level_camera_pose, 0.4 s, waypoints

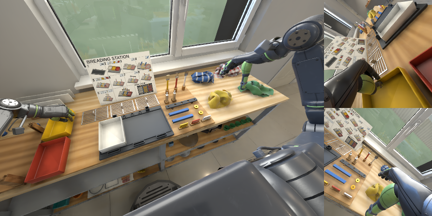R 312 275 412, 0 100 0, -35 0 94, 96, tips 15 -12 123, 21 106 124, 4 106 125, -13 107 122, -28 104 102. L -531 514 360, -7 97 22, -90 3 -44, 0, tips 15 -40 124, 16 -52 125, 7 -43 73, -10 -40 65, -21 -39 59. Base. Camera 1368, 0 75 66, 100 0 0
R578569353500600500465500594096t500500500i500500500m500500500r500500500l500500500 L367628340493597522410503456000t500500500i500500500m500500500r500500500l500500500 B500500500

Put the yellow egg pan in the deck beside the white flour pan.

L367615340493597523410504456000t506462479i507533479m500500495r500500495l501500496
